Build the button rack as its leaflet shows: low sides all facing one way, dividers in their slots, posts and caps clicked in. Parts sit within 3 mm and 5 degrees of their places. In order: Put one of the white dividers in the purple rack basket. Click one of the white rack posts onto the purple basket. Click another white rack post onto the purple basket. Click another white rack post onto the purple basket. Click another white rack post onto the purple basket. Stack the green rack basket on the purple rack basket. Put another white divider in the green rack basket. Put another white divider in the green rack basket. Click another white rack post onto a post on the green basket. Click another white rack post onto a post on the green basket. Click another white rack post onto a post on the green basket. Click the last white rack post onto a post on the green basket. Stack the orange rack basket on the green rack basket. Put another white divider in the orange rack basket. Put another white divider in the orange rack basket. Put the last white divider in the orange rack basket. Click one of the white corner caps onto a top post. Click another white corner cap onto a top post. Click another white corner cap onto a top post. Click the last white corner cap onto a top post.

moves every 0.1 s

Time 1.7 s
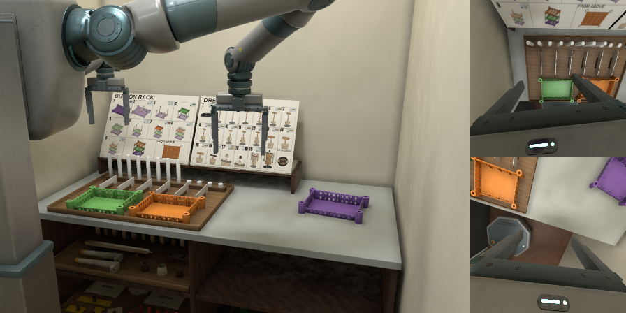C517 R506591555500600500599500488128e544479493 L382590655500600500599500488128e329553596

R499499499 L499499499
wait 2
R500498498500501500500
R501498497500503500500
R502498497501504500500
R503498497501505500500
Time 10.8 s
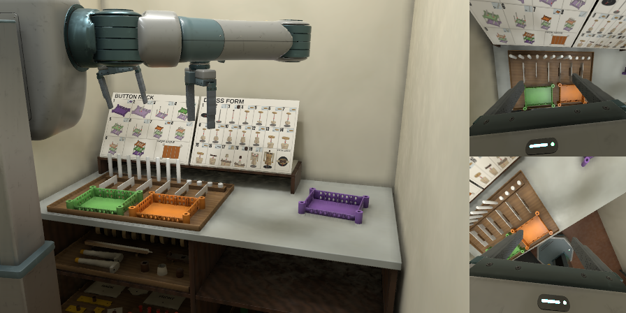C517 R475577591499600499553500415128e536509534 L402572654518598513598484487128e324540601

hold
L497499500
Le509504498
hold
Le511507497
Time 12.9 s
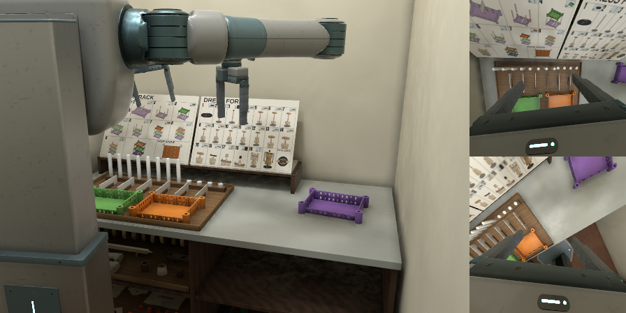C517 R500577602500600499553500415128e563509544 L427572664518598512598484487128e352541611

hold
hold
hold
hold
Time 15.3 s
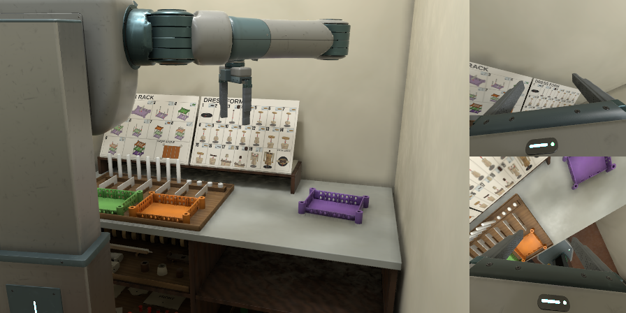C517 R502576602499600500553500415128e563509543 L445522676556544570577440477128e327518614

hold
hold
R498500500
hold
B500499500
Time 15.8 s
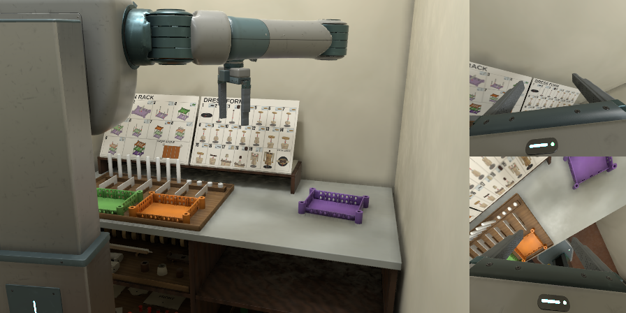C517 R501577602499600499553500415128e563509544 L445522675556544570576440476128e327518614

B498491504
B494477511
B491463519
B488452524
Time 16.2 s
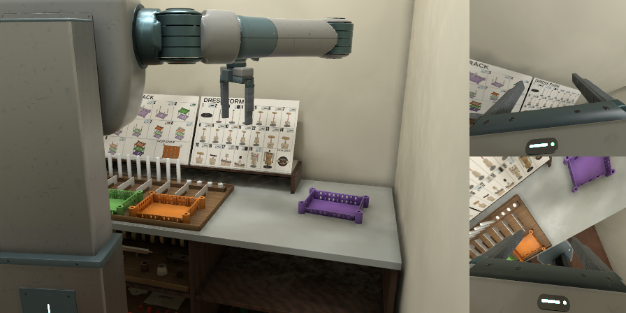C517 R505576602500600499556499417128e569509545 L446522674554544572577439479128e331518609

B487445527
B486443527
B487447526
B489456522
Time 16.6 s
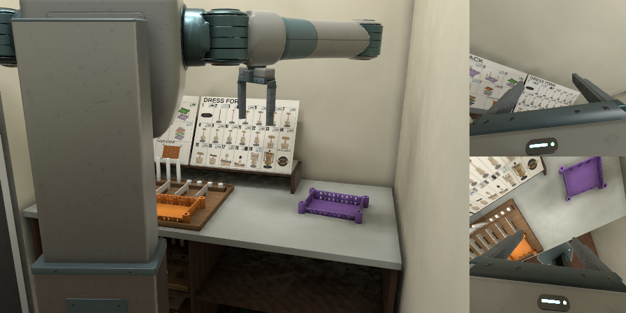C517 R521577601499600499562500422128e586509550 L457522668548544576579440485128e344518594

B493468517
B496483509
hold
hold
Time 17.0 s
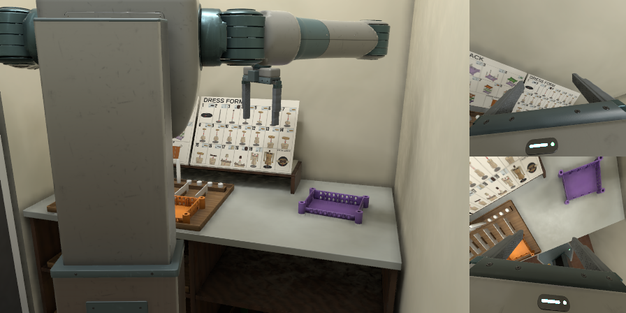C517 R523577602499600499564500423128e592509553 L458522667546544577579440487128e349518589

hold
hold
hold
hold
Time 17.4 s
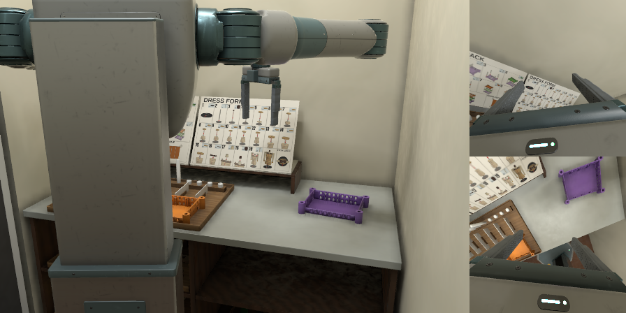C517 R523577601499600499564500423128e592509552 L458522667546544577579440487128e349518589

hold
hold
L498500498
L503506497500501497500
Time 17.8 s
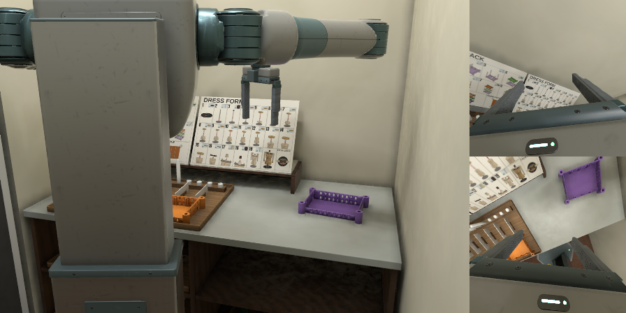C517 R523577602500600499564500423128e592509552 L457522667546544577579440487128e349518589

L510514495500503495500
L516526492501505491500
L519535489501507488500
R499499499 L520545484503508484500
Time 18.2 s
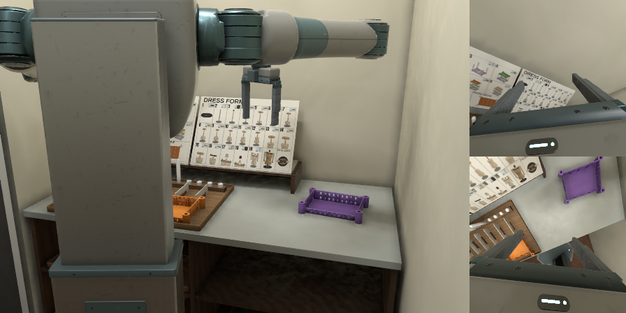C517 R523577601499600499564500423128e592509552 L463531665555539574571432482128e349528588

L518550478504509482500e493571476
L513552471505508480500e491580466
L506551466507507480500e489584456
L497548460508505481500
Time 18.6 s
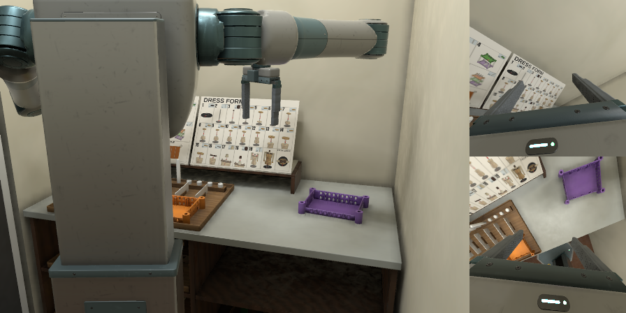C517 R523577602499600499564500423128e592509552 L467549656568521571553420472128e346553578

L488544456510503482500
L479538453511501483500
L472533451512499484500
L466527451512497486500
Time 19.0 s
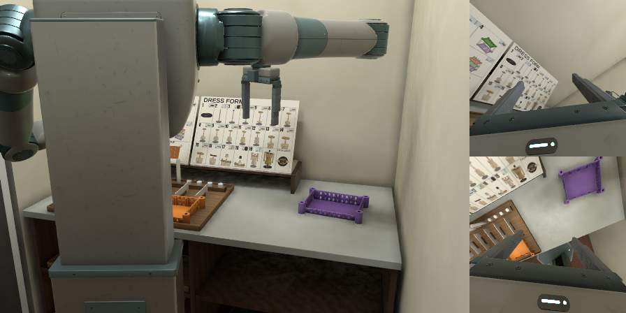C517 R523577601499600499564500423128e592509552 L463560643571502570539416463128e343581555

L461523451512496487500
L456518451512495489500
L453515451512494490500
L451512452511493490500
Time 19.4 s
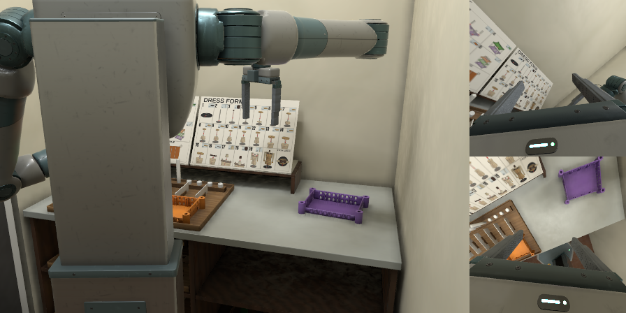C517 R523577601499600499564500423128e592509552 L448568624566481573529417452128e342600523

L451509453511492491500
L453507457510492492500
L457504461510492493500
L464503469508494495500
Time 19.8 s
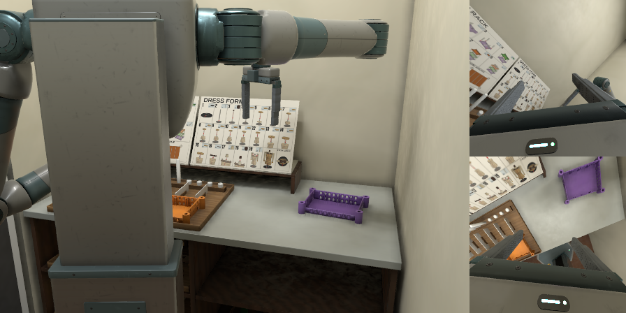C517 R523577601499600499564500423128e592509552 L433571610558468575526420446128e347607493

L472501476506495496500
L482500486
L490499493502498498500
L496499498
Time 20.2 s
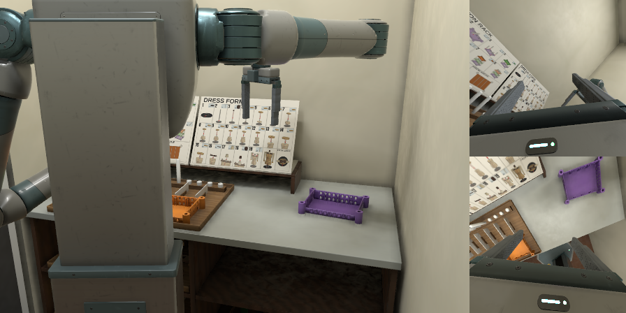C517 R523577601499600499564500423128e592509553 L428571605555464575526422443128e350608481

hold
hold
hold
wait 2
L499498498
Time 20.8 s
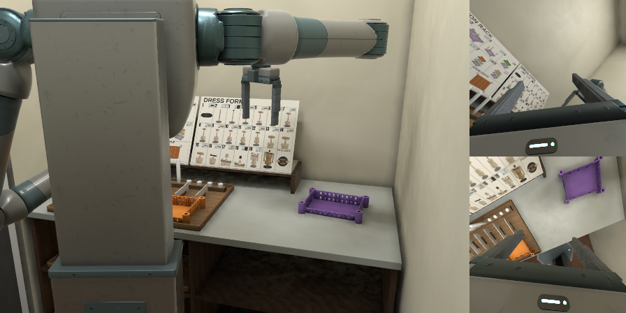C517 R523577601500600499564500423128e592509553 L427571605554463575526422443128e351609481

hold
hold
hold
B500501500
B504507505
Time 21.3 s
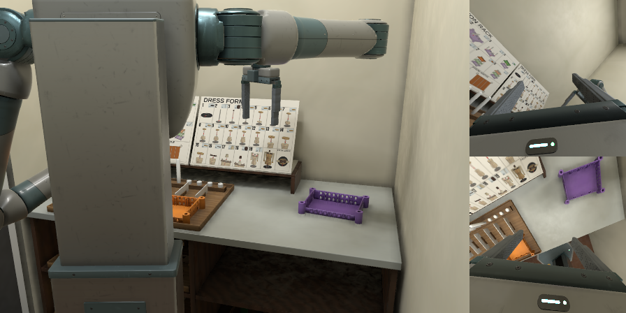C517 R523577601499600499564500423128e592509552 L427571605554463575526422443128e350609480

B510519515
B517532526
B523543535
L493501501 B527551540
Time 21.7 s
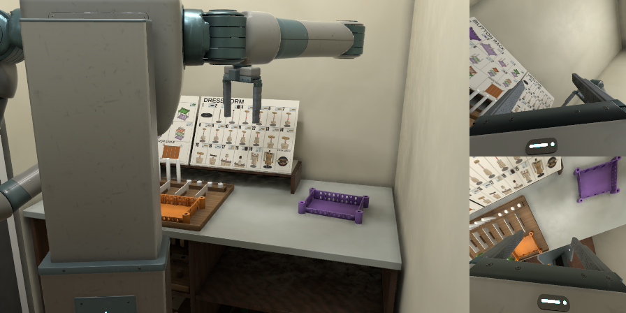C517 R503577612499600499569500428128e574509569 L407571610549463579530422445128e338608480

B528554542
B526552541
B523546537
B519536530
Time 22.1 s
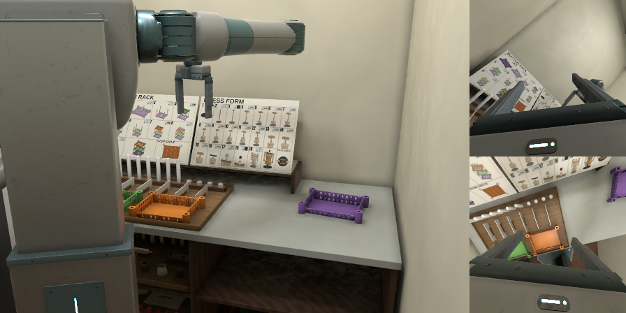C517 R462577629500600499577499436128e540509593 L368571615540463584536422449128e316608477

B513524520
B506511509
hold
hold
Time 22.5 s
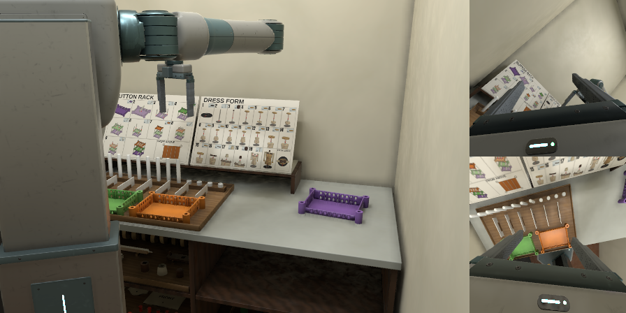C517 R450577632500600499579499439128e530509599 L356571615537463585538422450128e309608476

hold
hold
hold
hold
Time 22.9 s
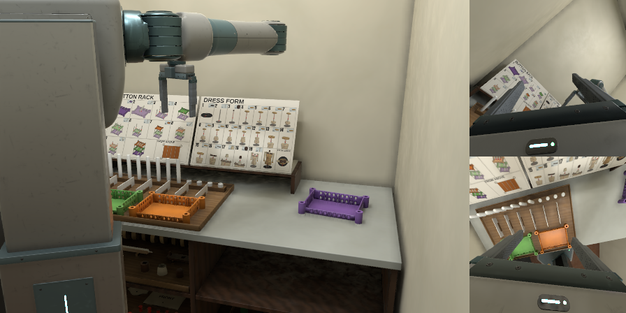C517 R451577632500600499579500439128e530509600 L357571615537463586538422450128e309608476

hold
hold
hold
hold
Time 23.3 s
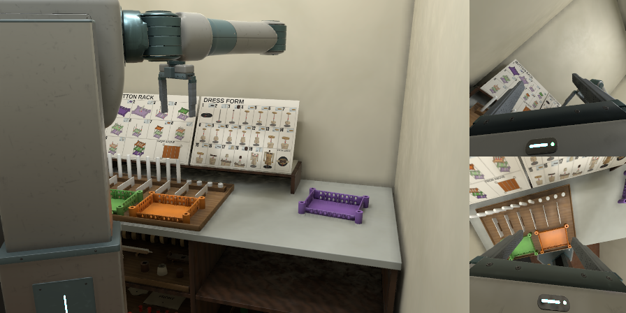C517 R452577632500600499579500439128e530509600 L357571615537463586538422450128e309608476

hold
R501506499500499500460
R505515498500497500460
R510527498500495500460
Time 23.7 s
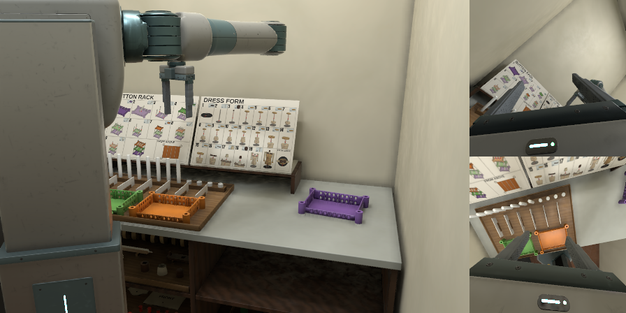C517 R452579632500600499580500440088e530510599 L357571615537463586538422450128e309608476

R513537498500493500460
R516549499501491500460
R519557499501490500464
R521562499501489500500
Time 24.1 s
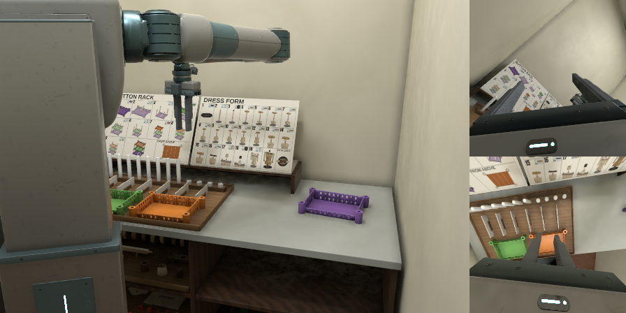C517 R457594632500600499585500448020e533516596 L357571615537463586538422450128e309608476

R522564499500489500500e506521490
R521564499501488500500e504519492
R521563499501488500500
R520560498501489500500
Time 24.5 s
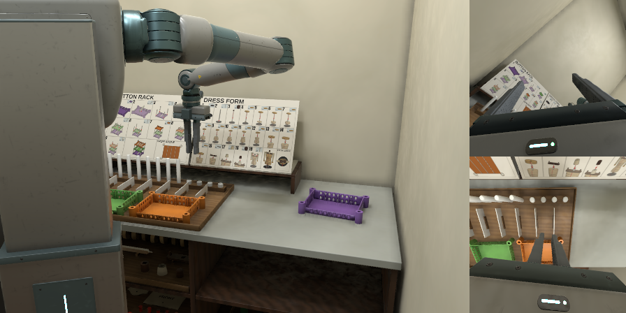C517 R464615633500600499591500459020e535523593 L357571615537463586538422450128e309608476

R519554498501490500500
R516546499501492500500
R512537499501493500500
R508526499
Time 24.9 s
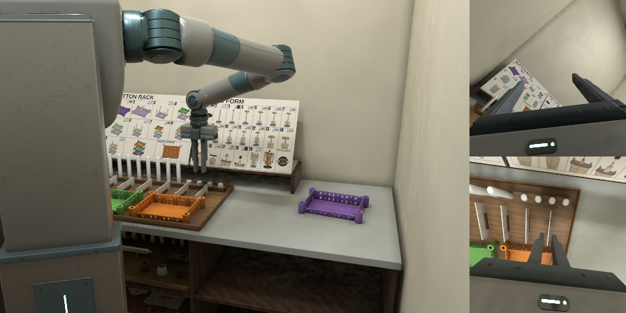C517 R470631633500600499595500468020e535529591 L357571615537463586538422450128e309609476

R505517499501497500500
R503508499
R501503499
hold
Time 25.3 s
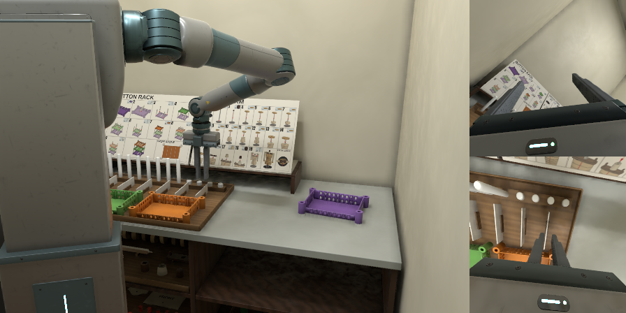C517 R472637632500600500596500472020e535531590 L357571615537463586538422450128e309609476

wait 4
R499498500
hold
hold
R498508499500499499500
R497518499
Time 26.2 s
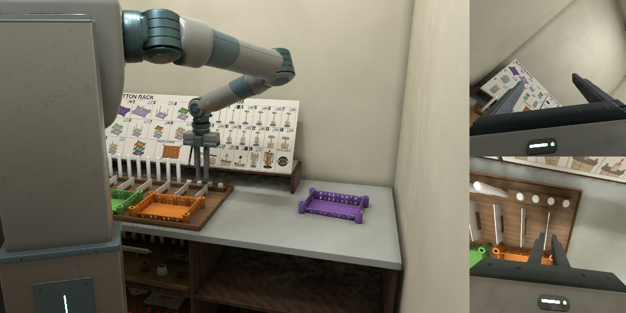C517 R472638633500600500596500472020e535531591 L357571615537463586538422450128e309609476

R496526499
R497529499
R497529499
R499528499
